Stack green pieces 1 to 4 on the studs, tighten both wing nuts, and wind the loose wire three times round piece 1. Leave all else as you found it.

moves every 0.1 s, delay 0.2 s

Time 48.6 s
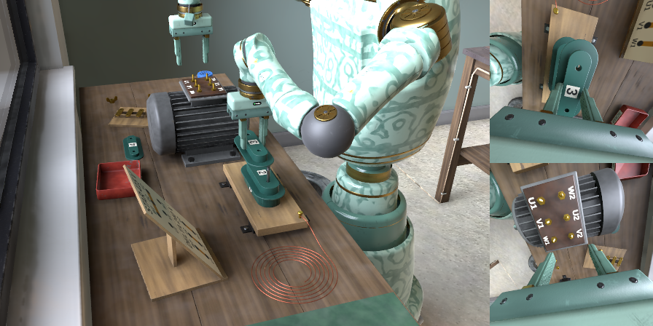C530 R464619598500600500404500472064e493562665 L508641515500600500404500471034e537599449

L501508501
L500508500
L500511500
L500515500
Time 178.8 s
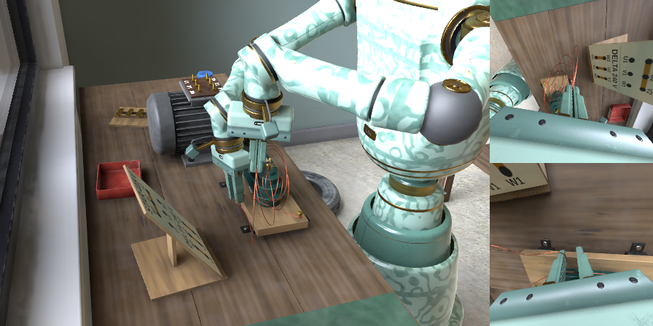C530 R496669501512599489454515587020e514604574 L506623457496599513401495510001e573576418

R498480502499498500500
R498475502
R498477501500498500500
R499483501
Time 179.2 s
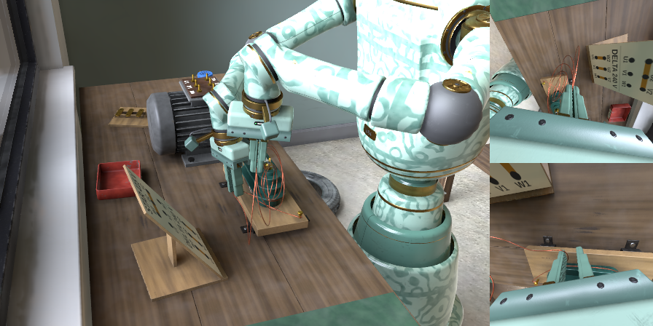C530 R495662502512599488452516586020e512601576 L506623457496599513401495510001e573576418

R500491500500499500500
hold
hold
hold
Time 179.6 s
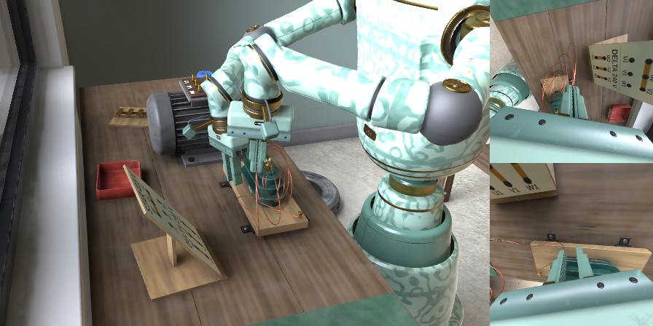C530 R495657502512599489451516586020e511599577 L506623457496599513401495510001e573576418

hold
hold
hold
hold
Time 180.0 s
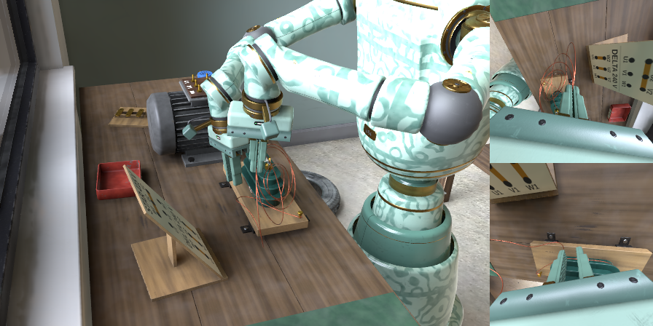C530 R495658502512599489451516586020e511599577 L506623457496599513401495510001e573576418

hold
R499495503500498501510
R497490505499496501500
R494482510498492502500
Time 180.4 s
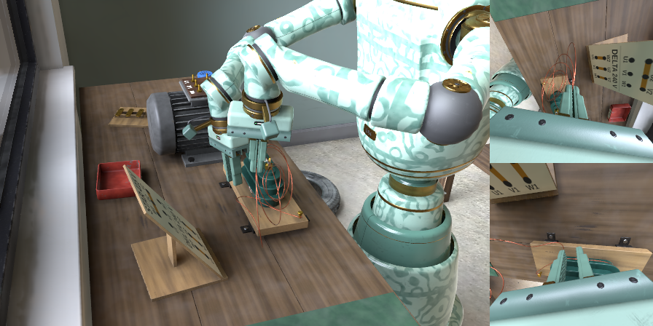C530 R495657502512599489450516585021e510598577 L506623457496599513401495510001e573576418

R492475514497488503500
R491469517496484503500
R490467520496483503504 L500499501
R491466523497482503500 L497496504
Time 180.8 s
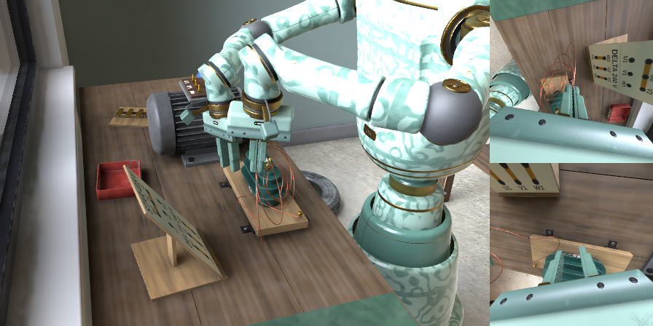C530 R491647507510599486436517575030e507595584 L506623457496599513401495510001e573576418

R493468526498482503500 L493491507499500500500
R496470531499482504500 L487484513498501500500
R498472535500482504500 L481478519497502499500
R499473538501482504500 L478475524497503499500
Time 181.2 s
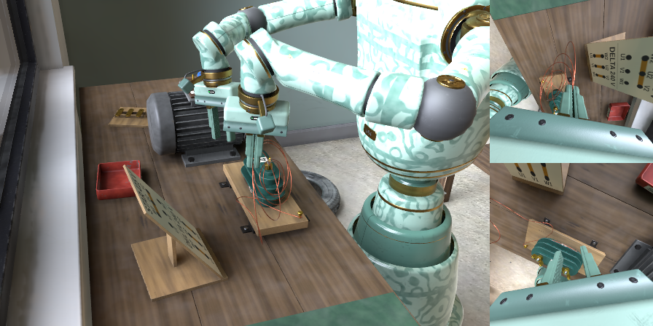C530 R488633519508599485417515554034e504589596 L502620460496599512401495511001e569574421

R500474538501482504500 L478476527497503499500
R500474538501482504500 L479479532497504500500
R500474539501482504500 L481482537497505500500
R500475540502482504500 L484487542497506500500
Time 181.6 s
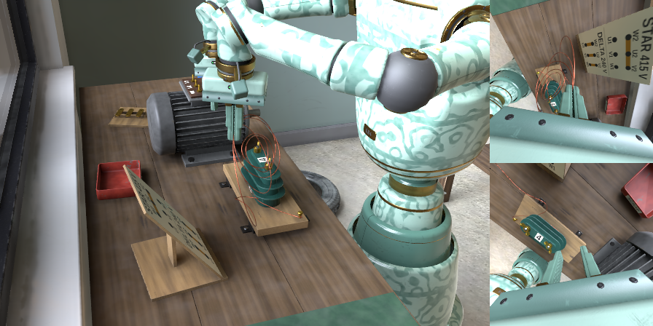C530 R488622535505599487405509530034e503583610 L493610471498600507401497516001e556566432

R501477542502482503500e506490532 L486491546497506500500
R501481545503483502500 L487493547497506500500
R501485549504483502500 L489494548498507500500
R501488552504483502500 L494495549498508500500
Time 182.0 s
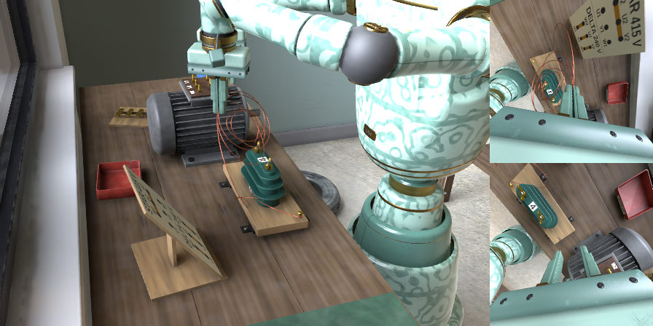C530 R488612553503600491400503504034e506578625 L486606490500600502403499525001e546562448

R502491552505484502500 L500497549499509500500
R502493547505486502500 L507498549499511500500
R502494539504488501500 L513499548500512500500
R502496527503492500500 L518500547500513501500
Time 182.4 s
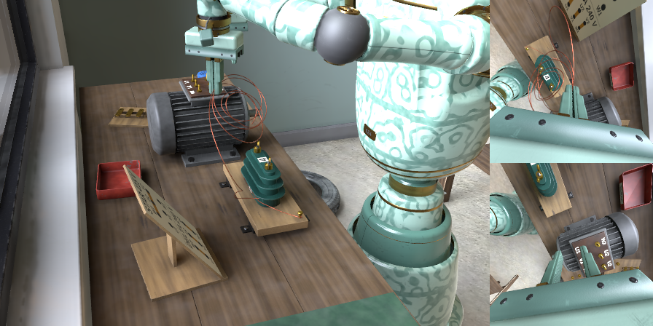C530 R489608574500600497402500481034e513575640 L486604512500600500407500538001e540560464

R501497517502495500500 L521502545501513501500
L524504543501513500500
R500499502 L528506540500513499500
L534511532500513500500
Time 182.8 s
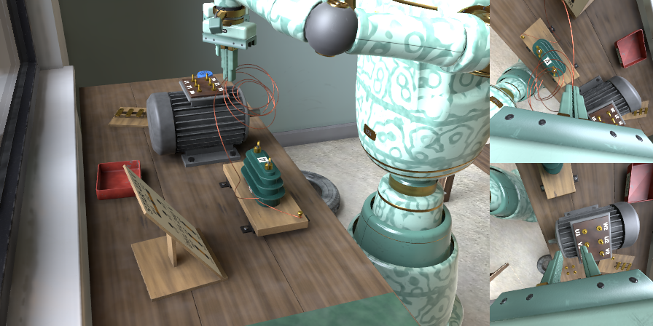C530 R489607582500600499404500472034e517574646 L494605531500600500417500555001e538560473

L540516523501513500500
L543519513501512500500
L544521507500510499500
L544524503500510499500
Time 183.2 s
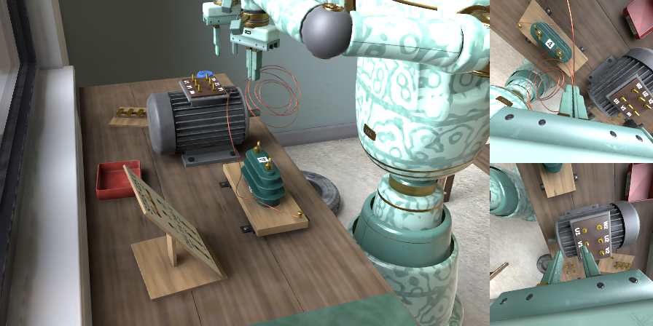C530 R489607582500600500404500472034e517574646 L511612542499600500429499570001e537564474

L544524500500511499500
L541524494500511499500
R501500500 L536524488500512499500
L529523482500512499500
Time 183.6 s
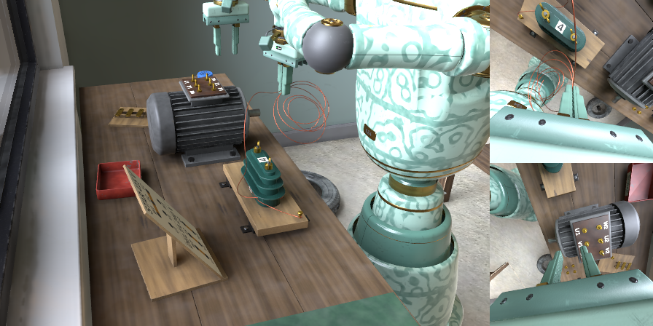C530 R489607582500600500404500472034e517574646 L529622542499600500441500581001e538570470

L522520480500511499500
L515514484500508500500e506517484
Re499503498 L509508490500505500500
L504503495
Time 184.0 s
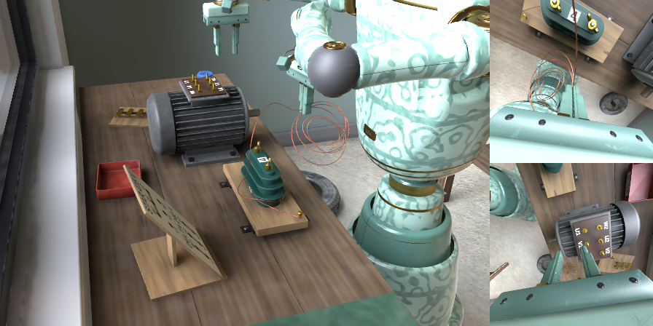C530 R489607582500600500404500472034e517574646 L539631534499600500454500589001e540578462

hold
hold
hold
hold
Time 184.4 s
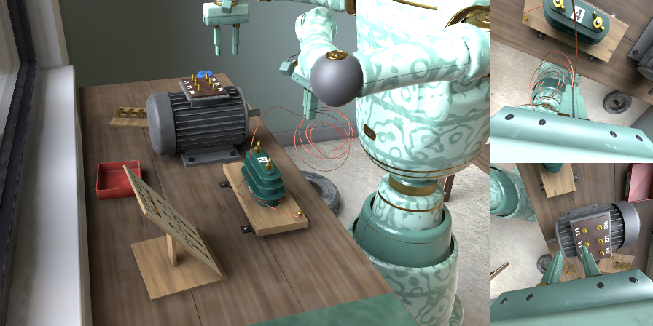C530 R489607582500600500404500472034e517575646 L539631533500600500456500590001e540579460

Re501495502
Re502487503
Re503481504
Re504479505
Re504477503 L501500500
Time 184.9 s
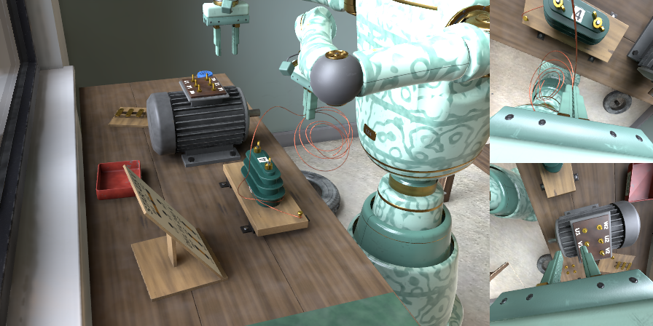C530 R489607582500600500404500472034e517570647 L539631533500600500456500590001e540579461

Re504478502
Re504478501
Re504478501
Re506476499
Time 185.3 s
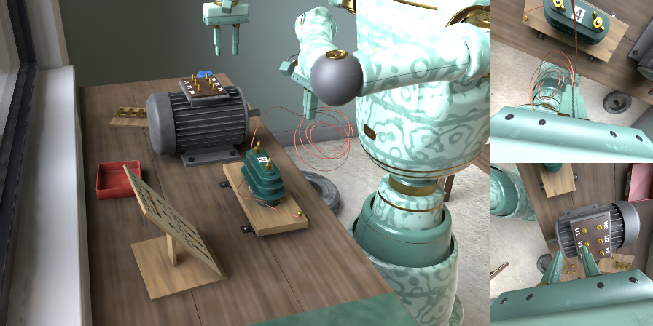C530 R489607582500600500404500472034e519561648 L540632533500600500456500590001e540579461

Re505479499
hold
hold
hold
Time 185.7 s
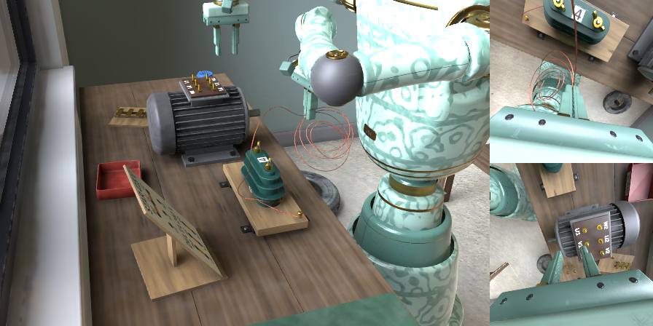C530 R489607582500600500404500472034e521553648 L540632533500600500456500590001e540579461

hold
R501499494500501500500 L501501501500502500500
R501499488500502500500 L502504502500505500500
R500499477500504500500 L502508504500509500500
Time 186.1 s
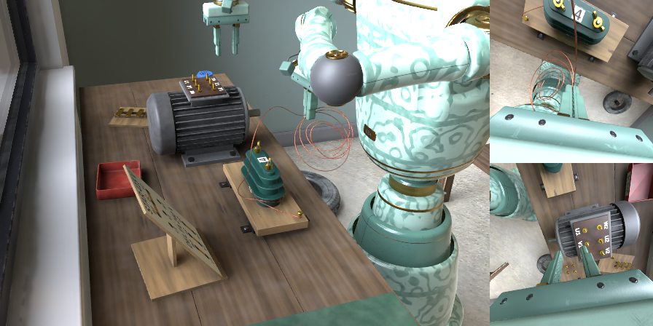C530 R489607582500600500404500473034e521553647 L540632533499600500457500590001e540579461

R499498467499506500500 L503511505500513500500
R499497458499508500500e484486466 L504512506500515500500
R500497453499509500500 L504513507500516500500
R500497452498509500500 L505514507500516500500
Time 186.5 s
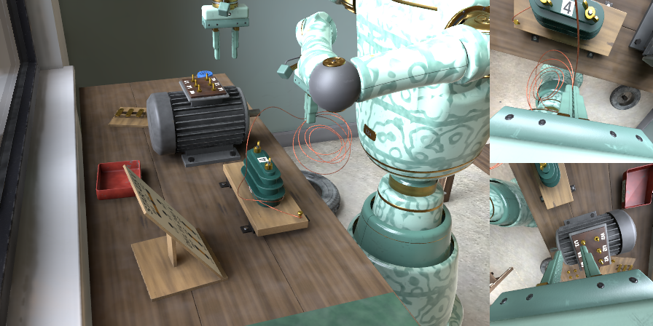C530 R488607568500600499402500481034e515549636 L541636536500600500473500596001e540584463

R500498452498509499500 L505514507500516500500
R502499453499509499500 L504513507500517500500
R506501454499510500500 L504513507501517500500
R510504457499511501500 L505513506501515500500e504520506
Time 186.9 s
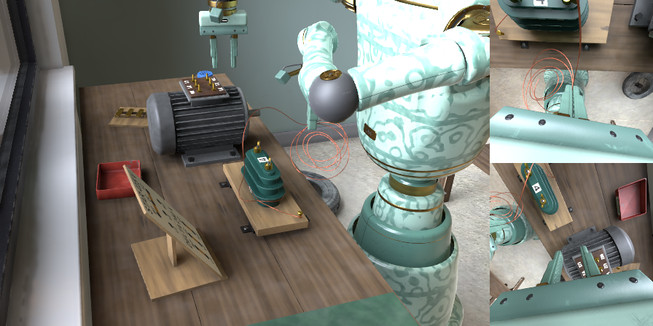C530 R488606548501600498400501495034e509545618 L542642539500600499498501600001e541591466

R514507460500512501500 L504512506500514500500e504518506
R516509463500512500500 L503508505500511500500e503512505
R518509464500513500500 L502504503500506500500
R519510464501513500500 L501502501500503500500
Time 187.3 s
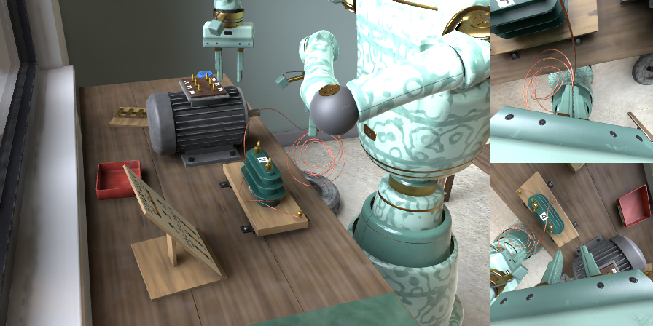C530 R493609530500600498401501512034e507543602 L544647541500600500518500598001e543598469

R519510465501512500500
R518510468500511500500
R516508472500510501500
R511505480500507501500
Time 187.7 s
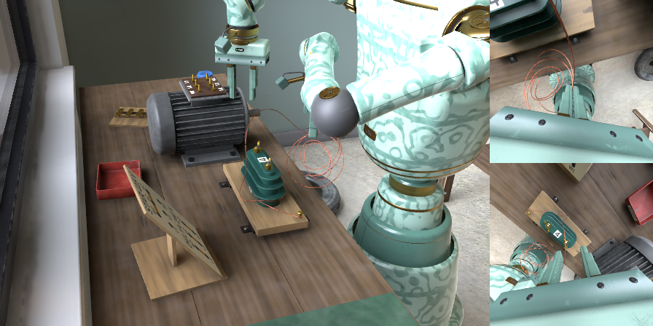C530 R501613515500600500405501530034e509542586 L544648541500600500521500598001e543599469

R507503487500504500500
R503502495500502500500
R501500499
hold
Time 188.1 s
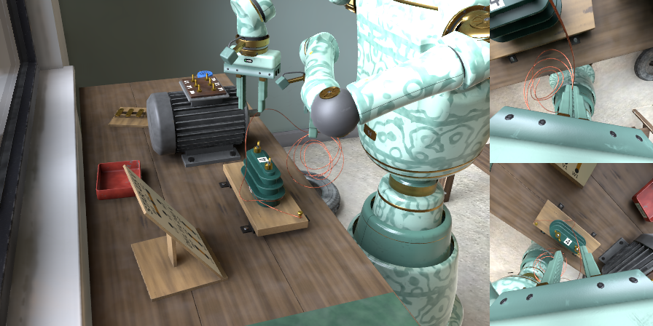C530 R504615509500600500407500537034e511543579 L544648541500600500521500598001e543599469

hold
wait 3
R499504502500498500500e500500500
R496510503500496500500
R493517505500493500500
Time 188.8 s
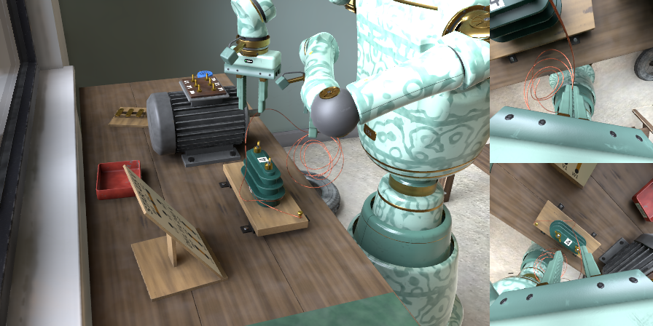C530 R504616509500600500407500536034e511543579 L544648541500600500521500598001e543599469

R492523507500491500500
R495526506500493500500
R498525503500496500500
R500524501 L501500500
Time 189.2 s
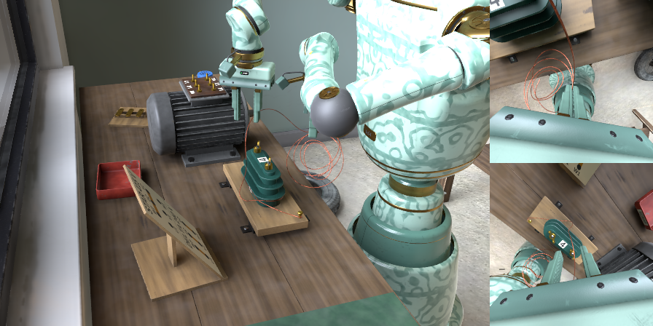C530 R501625512500600500403500526034e508549580 L544648541500600500521500598001e542599469

R500524501
R501520500
R501515500499499500500
R501508500
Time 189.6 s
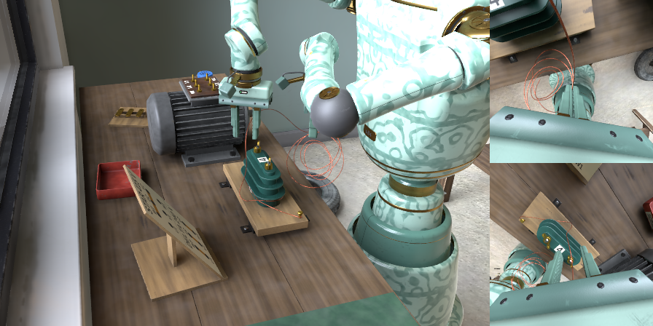C530 R501635512500600500403500525034e506555580 L544648541500600500521500598001e543599469

hold
hold
R501500500500500500466
hold
hold
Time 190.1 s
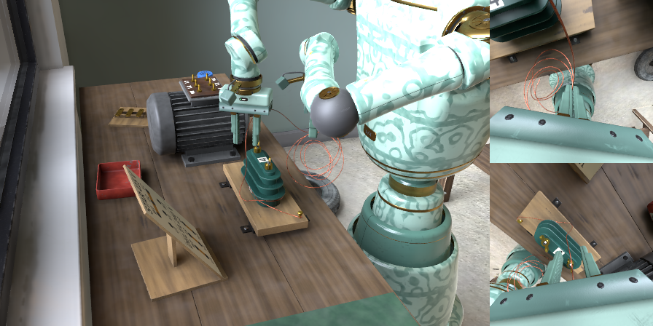C530 R501637512500600500403500524034e506557580 L544648541500600500521500598001e543599469

R500499500
hold
hold
hold
hold
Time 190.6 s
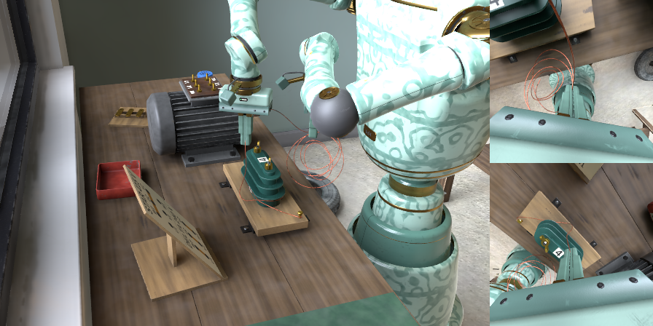C530 R501637512500600500403500524000e506557580 L544648541500600500521500598001e543599469

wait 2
R496500504500499500500 L497495500500496500500
R490500508500497500500 L494489499500492500500
R484502513500495500500 L490484499500488500500
R480505516500494500500 L486481499500485500500
R479507518500494500500 L485481500500483500500
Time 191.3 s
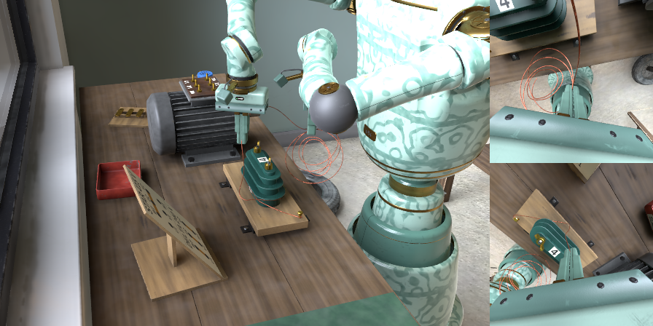C530 R497638515500600500402500520000e505558583 L541644541500600500510500600001e541595469

R479509519500495501500 L485482500500483500500
R480513519500495501500 L486485500500483500500
R481517519500495500500 L487487500500484500500
R483521520501496500500e498513512 L488489501500485500500e498490502
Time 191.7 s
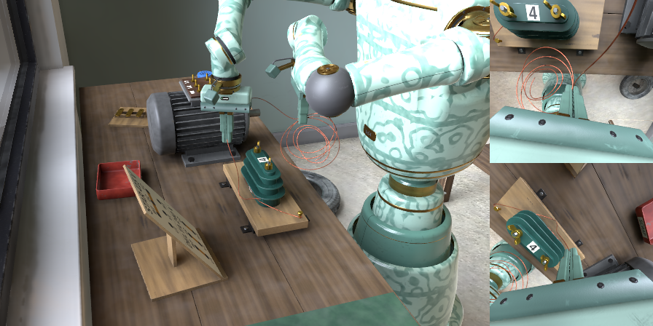C530 R488642523500600499401500511000e503563590 L535636541500600500485500599001e539586468

R486524520501497501500e498514510 L489492502500488500500
R491527519e499514512 L493495502500492500500
R496529517 L495497501500494501500
R498528515 L497498501
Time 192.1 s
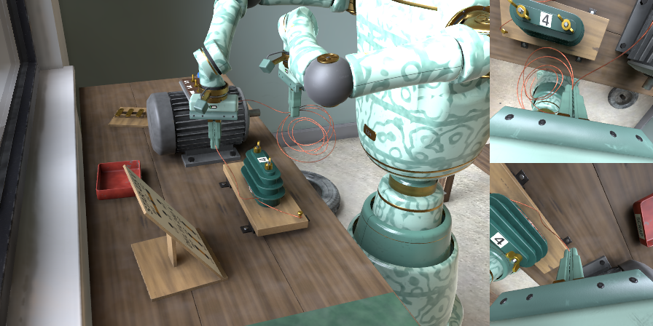C530 R482652531500600500400500506000e502569595 L530633541501600500467500595001e538583469

R499528513 L498499502500498500500
R500526513 L499499502
R501524512 L500500502
R502518510 L500500502
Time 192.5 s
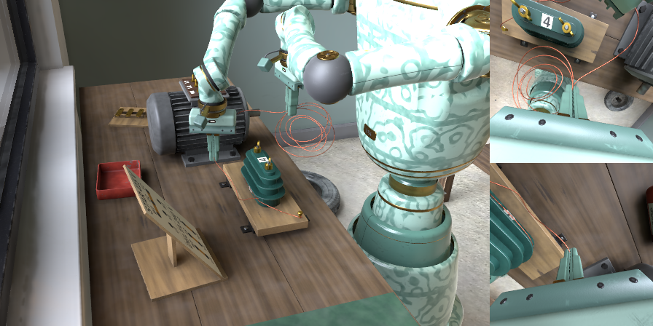C530 R481664537500600500400500507000e502577598 L529633542500600500464500593001e538582470

R502513507500500500500
R502507504
hold
hold
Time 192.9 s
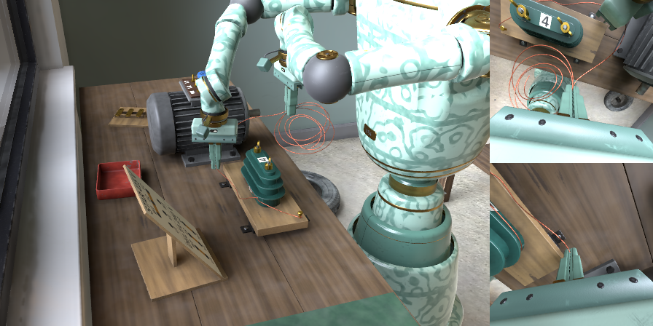C530 R482670540500600500400500507000e502580600 L529633543500600500464500593001e538582470

hold
R502499504500504500500 L503499501
R506498509500508500500 L505499501
R513498513500512500500 L509499500
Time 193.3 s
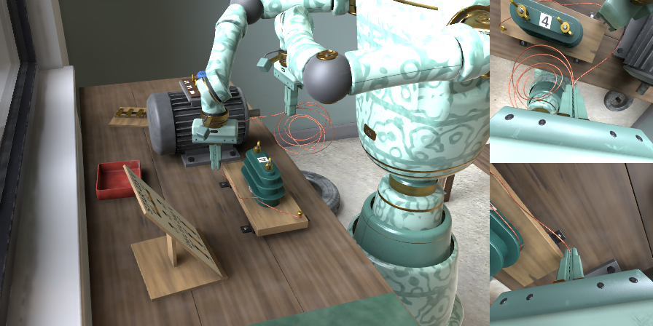C530 R482670541500600500400500509000e502580601 L529633543500600500464500593001e538582470

R519499514500515500500 L513499497
R523500512499516500500e500490513 L515499493499501500500
R524499511499515500500 L515500489
R524499509499516499500 L514500487500502500500
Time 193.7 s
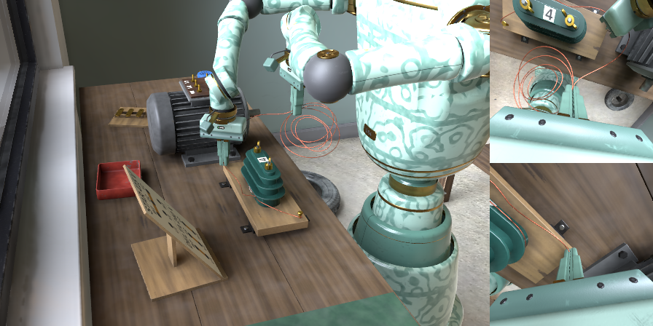C530 R489670546500600499404500528000e502577607 L534633541500600500465500593001e538581469

R523499506499517499500 L513500485500503500500
R521500503499518499500 L512501484500504500500
R520500502500518499500 L511502482500504500500
R519500501500517499500 L510503480500504500500e508507480
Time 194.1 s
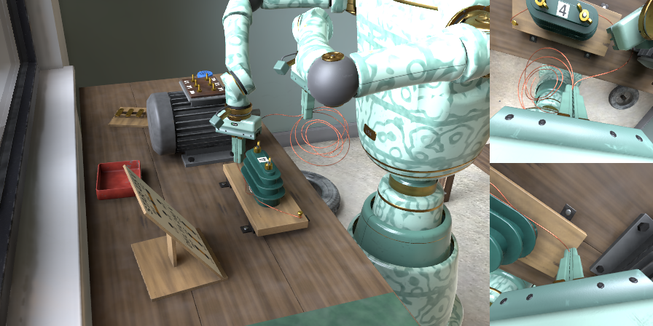C530 R499670548500600497414502550000e503575610 L540633535500600500469500595001e540581462

R518499499499516499500 L509503478500504500500e509508478
R516499497497516500500 L508504476499504500500e510507477
R515499496496515501500 L508505476499504500500e512506477
R514499496496513501500 L508506476500504500500
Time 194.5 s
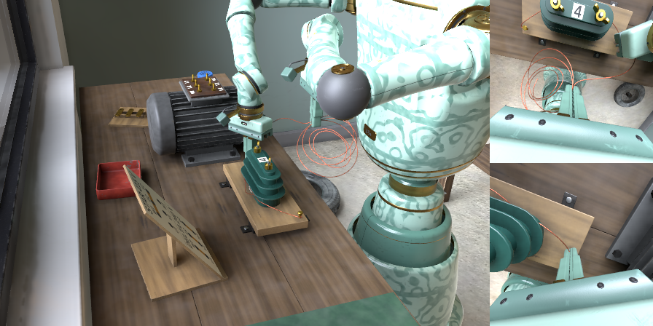C530 R506670547500600494428504570000e503574610 L543635525500600500475500597001e544584453

R513500495496512501500 L508507476500504500500
R512500495495513502500 L508508475499504500500
R510499495494513502500 L507508476499504500500
R510499494494512502500 L506508476500503500500
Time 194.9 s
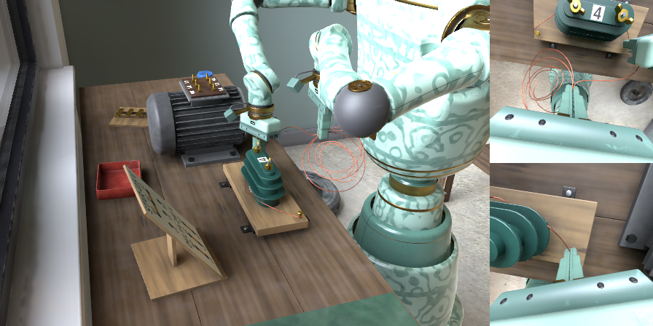C530 R511670545496599488443507582000e503575611 L546638515499600500481500598001e550587442

R510500494493512502500 L506508476500503500500
R509500494492512502500 L506510476500504500500
R508499494492511502500 L505510478499504500500
R506499495494509502500 L504508482
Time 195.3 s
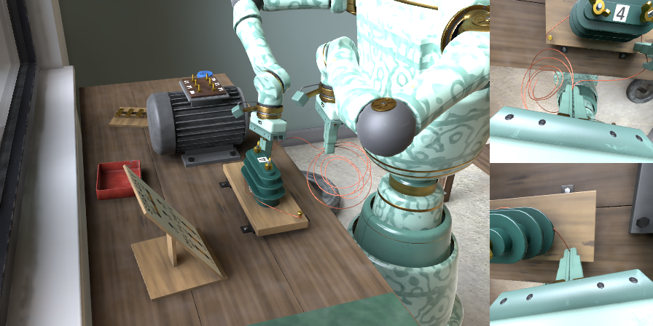C530 R514670542490597480459514590000e504579613 L549642504500600501486499599001e559591432

R504499497495506501500 L503506487499502500500
R503499498497503501500 L502503493
hold
hold
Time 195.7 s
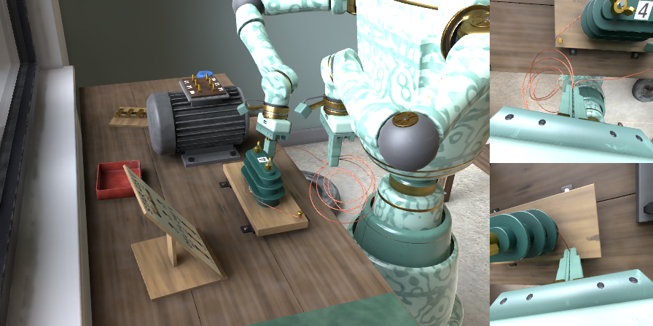C530 R515670541486596475468520593000e504582615 L550645498500600500490500599001e565593428

hold
hold
R501500501500499500516
hold
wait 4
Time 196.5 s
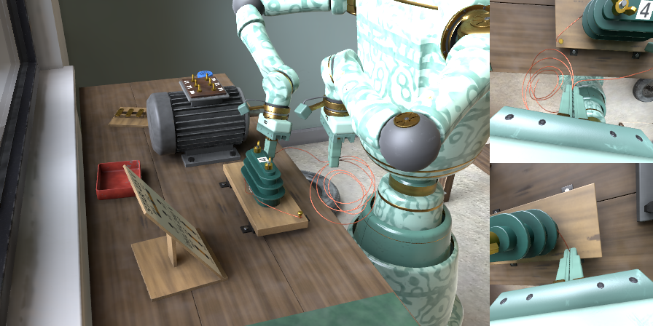C530 R515670541485596474467520592000e504582615 L550645498500600500490500599001e565593428

R501500502500500500500
R501501501
hold
hold
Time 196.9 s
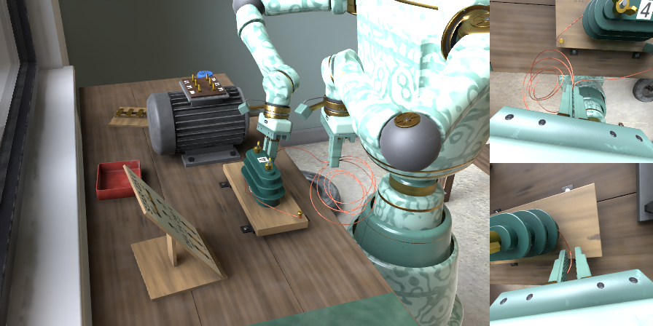C530 R515670541485595474468520592016e504582615 L550645498500600500489500599001e565593428

R501500501
R502495502e499494500
R503488504e499489503
R505478506e500484506
R505470508500499500514e501479510 L501500499
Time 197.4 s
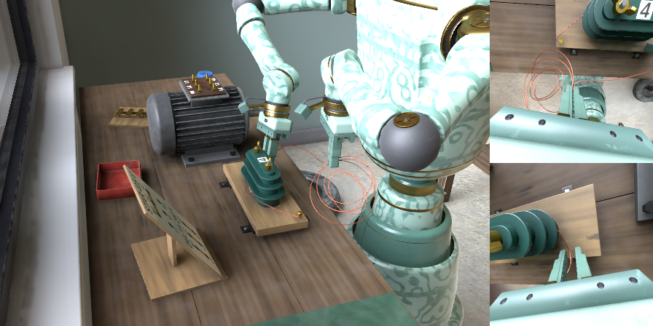C530 R516667541485595474468520592016e504580616 L550645498500600500489500599001e565593428

R505466509501498500500e501473512 L503502496
R505466509501495500500 L506505492499500500500e510507494
R500470508502489500500 L509511485498501499500
R497473508504484500500 L511515480498502499500
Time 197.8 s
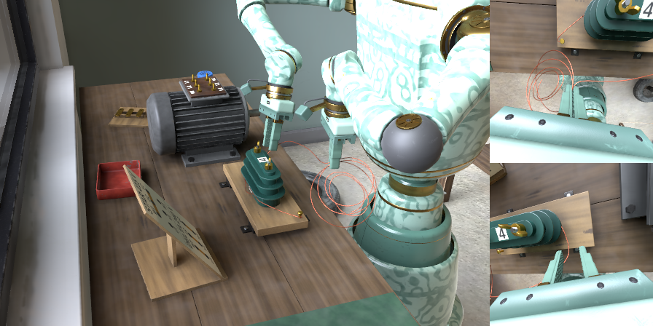C530 R517654545486596474465519591031e505570620 L551646497500600499490501599001e567595426

R496473510505482501500 L513518477497502499500
R495475508505482501500 L511519479497502499500
R493477507505482501500 L504521484496502499500
R492477507504482501500 L498522490496502499500
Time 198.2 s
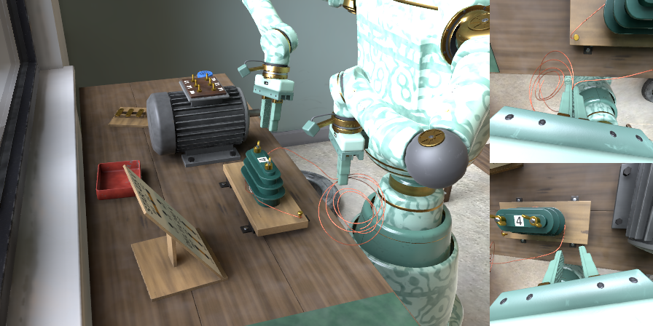C530 R515643548491597477443514581030e507559625 L555653488501600496493504600001e577599421

R493476507504482501500 L494522494496502499500
R494476507504482501500 L492522496496502499500
R495477506504482501500 L492522495497502499500
R495479506504484501500 L492520493497502499500
